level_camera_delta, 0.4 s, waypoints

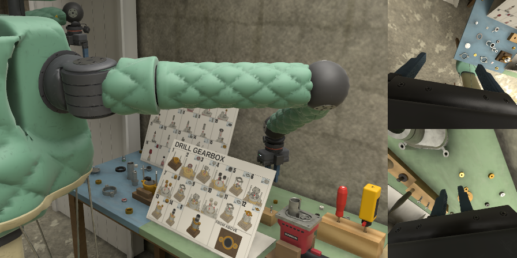R 300 653 1363, 0 100 0, 92 0 40, 25. L -516 282 1774, 0 100 0, 81 0 -59, 110. Base. Camera 762, 0 32 95, 100 -1 0

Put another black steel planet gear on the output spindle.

R628542434500500500500 L500500500500500500500 B500500500
